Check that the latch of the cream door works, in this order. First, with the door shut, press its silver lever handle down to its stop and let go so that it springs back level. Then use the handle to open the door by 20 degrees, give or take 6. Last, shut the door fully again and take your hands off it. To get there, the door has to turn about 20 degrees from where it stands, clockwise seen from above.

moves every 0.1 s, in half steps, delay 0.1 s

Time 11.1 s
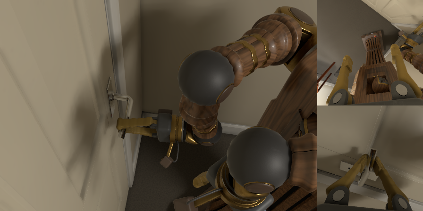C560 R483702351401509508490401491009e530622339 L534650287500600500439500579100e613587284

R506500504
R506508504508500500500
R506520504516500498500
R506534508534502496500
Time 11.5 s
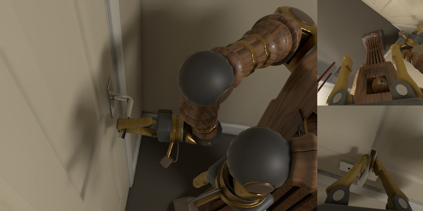C560 R483702351401508508491401489008e530622338 L534650287500600500439500579100e613587284

R508548512548502492500
R508556518560502490500
R508556524564502487500e504558474
R510554528562500488500e484552494
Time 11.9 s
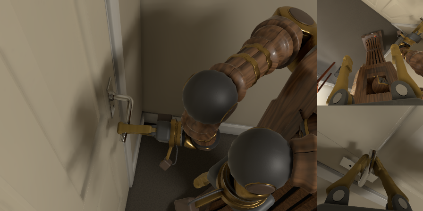C560 R483708352401508512488409460008e532629333 L534650287500600500439500579100e613587284

R510548530554500490500e476546504
R510540530544502490500
R510532526530502492500
R516524520518504494500
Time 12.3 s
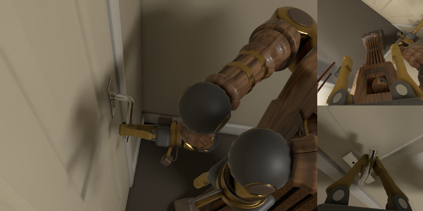C560 R484714355401508514484427434008e531636332 L534650287500600500439500579100e613587284

R528518514508506496500
R550514506502510496500
R570512497500514496500
R590512491500516496500
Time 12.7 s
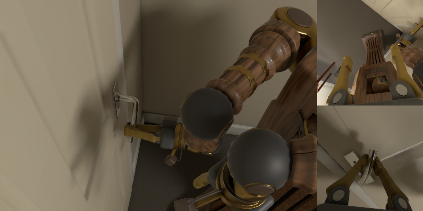C560 R488715355402508518482430431008e532638330 L534650287500600500439500579100e613587284

R602512487500518496500
R608512481500518496500
R608512479500520496500e528520478
R604512477500520498500e524520480
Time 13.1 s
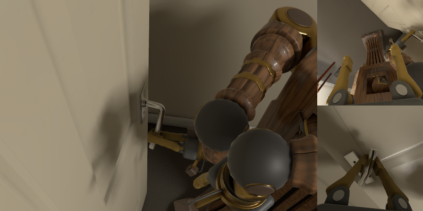C560 R505715350404508528474431433008e538639325 L534650287500600500439500579100e613587284

R596514477498518498500e506526490
R586514479498516496500e494532498
R576514483498514496500e494530498
R562514488498512496500e500524496
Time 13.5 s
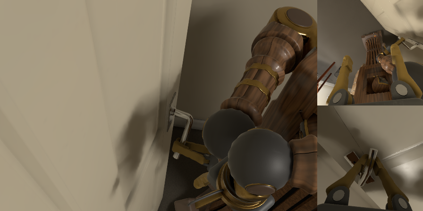C560 R521715344408508537468430436008e542642322 L534650287500600500439500579100e613587284

R554514490500512496500e494528500
R544514494
R536514498500508496500
R524514504
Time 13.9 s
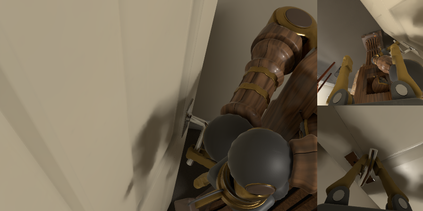C560 R529715340410508543464430438008e543645321 L534650287500600500439500579100e613587284

R518514506
hold
hold
hold
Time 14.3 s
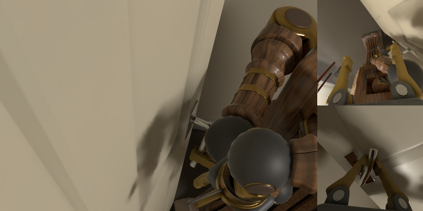C560 R531715339410508544463430438008e544646320 L534650287500600500439500579100e613587284

R504514514
R500514516498500496500
R490514522498498496500
R482514526498496496500
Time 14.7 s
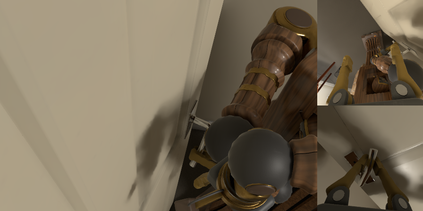C560 R530715340410508543464431438008e544646321 L534650287500600500439500579100e613587284

R470514530500494498500
R460514534500492498500
R448514538500492498500
R438514542500490496500
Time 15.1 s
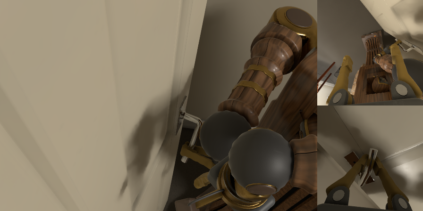C560 R524715343408508539467430436008e541644322 L534650287500600500439500579100e613587284

R426514545500488496500
R418512547500486498500
R410512547500484498500
R408512545500484498500e456494538
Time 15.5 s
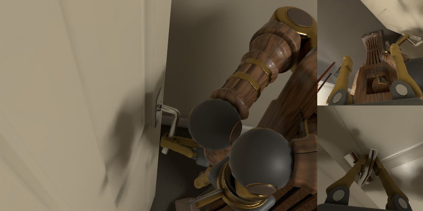C560 R509715349405509530472431434008e536641327 L535650287500600500439500579100e613587284

R412512541500486498500
R420512537500486498500
R432512531500488498500
R446512526500492498500
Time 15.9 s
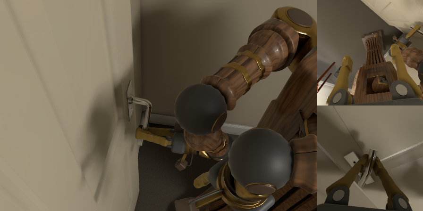C560 R493715354402509520479431431008e529638333 L534650287500600500439500579100e613587284

R462512522500494498500
R474512520500496498500
R482512518
R484512516
